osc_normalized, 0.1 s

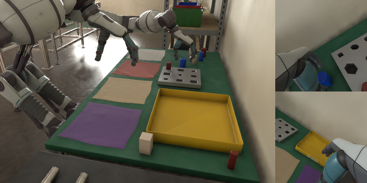R 584 -302 1036, 0 0 -100, 100 0 0, 119, tips 21 -13 152, 30 130 154, 6 130 155. L 824 260 867, 0 -1 -100, -100 -6 0, 62, tips 21 -17 153, 30 -99 155, 5 -99 155. Base. Camera 840 -1033 1303, -20 86 -47, 97 23 0

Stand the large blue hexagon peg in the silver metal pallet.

[0.000, 0.000, 0.000, 0.000, 0.000, 0.000, -1.00, 0.000, 0.000, 0.000, 0.000, 0.000, 0.000, 0.000, 0.000, 0.000, 0.002, 0.002, -0.012, 0.001, 0.002, 0.014, -0.04, 0.000, 0.000, 0.000, 0.000, 0.000, 0.000, 0.000, 0.000, 0.000, 0.000, 0.000, 0.000]
